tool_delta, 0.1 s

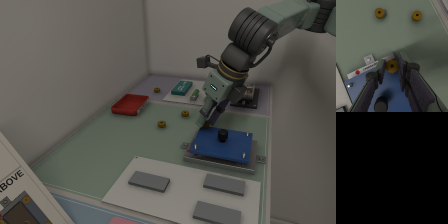R 87 318 573, -29 91 29, 71 0 70, 24. Camera 1204, -1 46 89, 100 3 0

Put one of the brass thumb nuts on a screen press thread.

R500500500500500500510
